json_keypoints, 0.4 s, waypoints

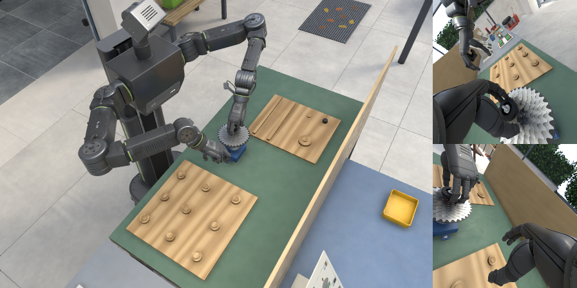R 513 -90 212, 0 0 -100, 76 65 0, 60, tips 12 3 105, 20 76 105, 5 76 105, -8 34 55, -18 33 50. L 439 100 174, 0 1 -100, -36 93 1, 48, tips 12 -9 105, 20 -69 105, 6 -70 105, -8 -34 55, -18 -33 49. Base. Camera 1067 -626 1259, -45 44 -78, 74 67 -4
{"right": {"points": [513.2, -90.5, 332.1, 482.3, -116.2, 212.3, 542.9, -64.6, 212.0], "thumb": [12.4, 3.5, 104.8], "index": [20.2, 75.6, 105.4], "middle": [5.1, 75.7, 104.9], "ring": [-8.2, 34.3, 55.2], "little": [-17.6, 33.0, 49.7]}, "left": {"points": [438.9, 98.5, 293.7, 426.6, 131.2, 173.9, 451.4, 67.9, 173.4], "thumb": [12.5, -9.0, 104.7], "index": [20.4, -69.1, 105.0], "middle": [5.6, -70.0, 105.4], "ring": [-8.0, -33.8, 55.1], "little": [-18.0, -32.9, 48.6]}, "base": [0.0, 0.0, 0.000]}

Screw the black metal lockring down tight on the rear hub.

{"right": {"points": [513.4, -90.9, 332.0, 482.7, -116.5, 212.1, 543.0, -65.0, 211.9], "thumb": [12.8, 4.0, 104.8], "index": [20.1, 75.8, 105.4], "middle": [5.1, 75.9, 104.9], "ring": [-8.2, 34.4, 54.7], "little": [-18.2, 33.4, 49.3]}, "left": {"points": [435.9, 96.4, 295.9, 405.3, 103.9, 175.2, 471.7, 89.1, 176.7], "thumb": [12.3, -9.1, 104.7], "index": [20.4, -69.2, 105.0], "middle": [5.5, -70.0, 105.4], "ring": [-8.1, -33.4, 54.5], "little": [-17.9, -32.9, 49.4]}}
